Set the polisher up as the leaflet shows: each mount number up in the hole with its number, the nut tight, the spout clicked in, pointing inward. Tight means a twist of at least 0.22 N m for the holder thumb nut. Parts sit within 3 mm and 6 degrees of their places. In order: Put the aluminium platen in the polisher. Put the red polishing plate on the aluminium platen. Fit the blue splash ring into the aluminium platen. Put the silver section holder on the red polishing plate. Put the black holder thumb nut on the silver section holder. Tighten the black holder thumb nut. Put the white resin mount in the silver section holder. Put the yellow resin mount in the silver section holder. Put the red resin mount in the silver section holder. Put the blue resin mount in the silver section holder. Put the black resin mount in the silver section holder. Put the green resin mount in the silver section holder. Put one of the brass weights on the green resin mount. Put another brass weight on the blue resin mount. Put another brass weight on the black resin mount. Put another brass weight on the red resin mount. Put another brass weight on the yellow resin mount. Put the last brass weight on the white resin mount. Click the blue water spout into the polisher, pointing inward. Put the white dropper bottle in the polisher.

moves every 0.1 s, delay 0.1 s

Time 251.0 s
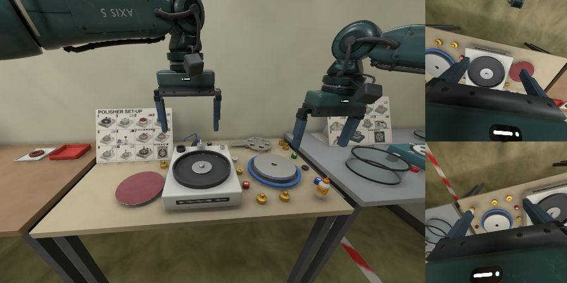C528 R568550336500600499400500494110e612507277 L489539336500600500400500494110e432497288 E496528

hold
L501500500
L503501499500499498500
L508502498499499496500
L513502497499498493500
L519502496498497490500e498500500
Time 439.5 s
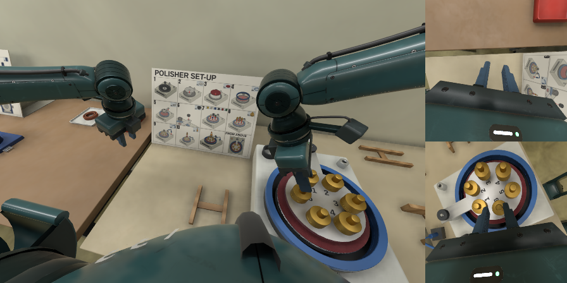C545 R554578297548585479458501409030e592503283 L435587337470594516546499589027e386526293 E512545

R504500559501482504500e494509508
R506504559501481504500e495512509
R509506559501480504500e497513509
R511508559501480504500e498515509
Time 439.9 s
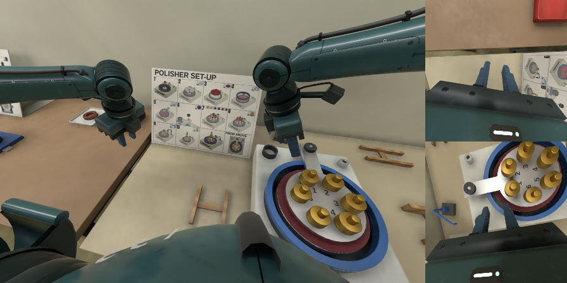C545 R555577321547588491483499401030e589506286 L435587337470594516546499589027e386526292 E512545

R514509558501481504500e498516508
R517510557501481505500e499517508
R519512555500480505500e499518508
R522514553500480504500e498520508
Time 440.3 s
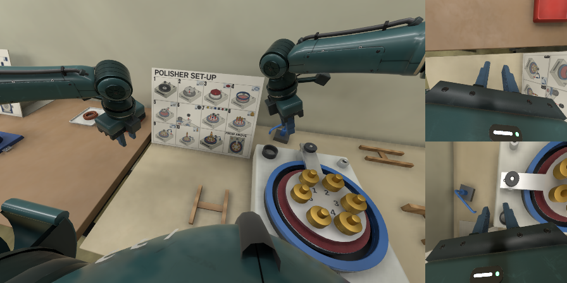C545 R561581345541591504511499401030e588513290 L435587337470594516546499589027e386526292 E512545

R524517550500480504500e497523509
R527520547499481504500e497526508
R529522544499481504500e495527508
R526521536500484503500
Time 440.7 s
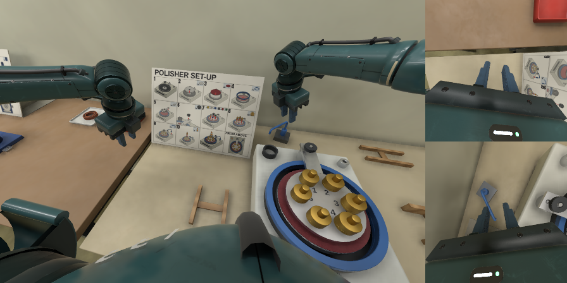C545 R571587366533594512538499407030e587522293 L435587337470594516546499589027e386526292 E512545

R520518526500487502500
R511511514
hold
R500500501501499500500
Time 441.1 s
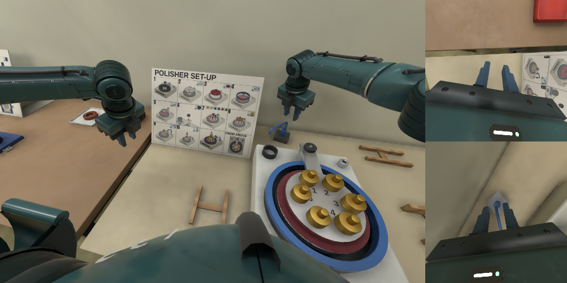C545 R579595377527595516554499416030e584531296 L435587337470594516546499589027e386526292 E512545

hold
hold
R500512500
R499523500500501501500
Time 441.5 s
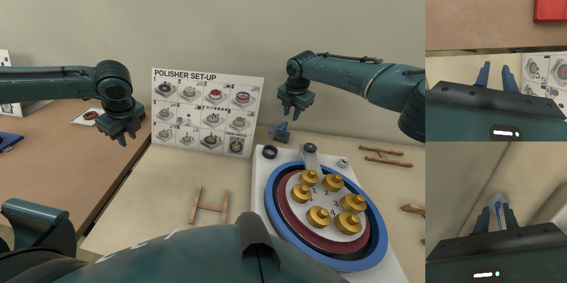C545 R579595377527595517555500416030e584531296 L435587337470594516546499589027e386526292 E512545

R499530501
R499528501
R499524500
R500517500500501500500
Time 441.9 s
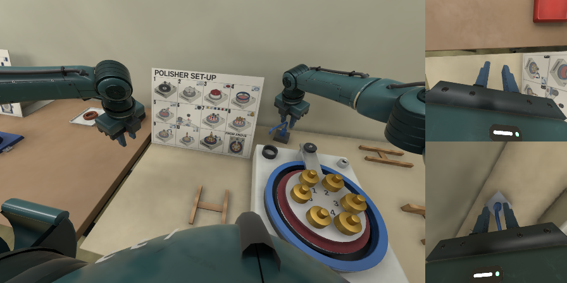C545 R579605377526595517554500416030e583537297 L435587337470594516546499589027e386526292 E512545

R500509500
hold
hold
R500500500500500500470
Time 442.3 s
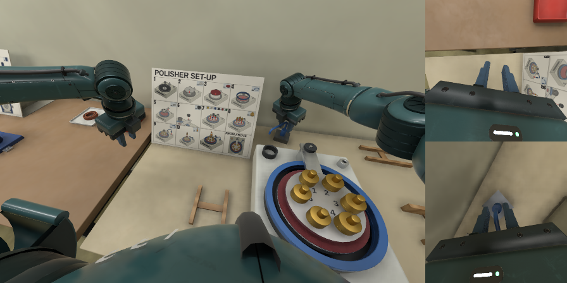C545 R579610377526595516553500415030e582540297 L435587337470594516546499589027e386526292 E512545

hold
hold
hold
hold
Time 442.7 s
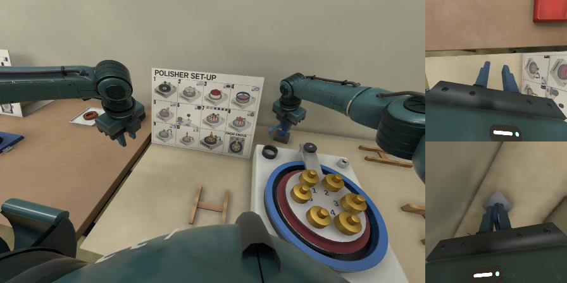C545 R579610377526595516553500415008e582540297 L435587337470594516546499589027e386526292 E512545

hold
R500497500
R500484500
R501470498e506480498
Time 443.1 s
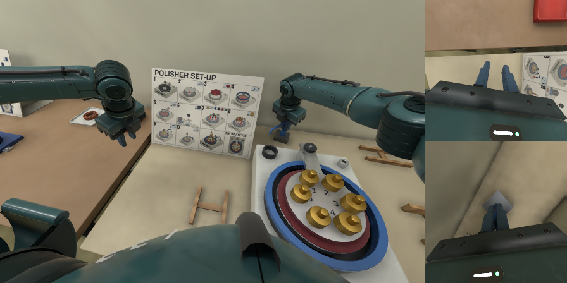C545 R579610377526595516553500415007e582540297 L435587337470594516546499589027e386526292 E512545

R505461488500497500500e521469491
R512460476500495500500e537464481
R517464465500494500500
R520468460499495501500
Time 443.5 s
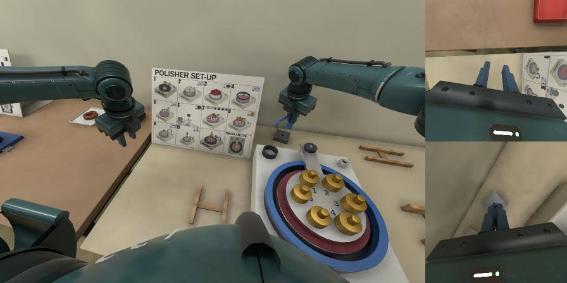C545 R581595373526595518557500418007e591529293 L435587337470594516546499589027e386526292 E512545

R521472456499495501500
R522476454499494500500
R523481452499494500500
R524485452499494500500e535491456
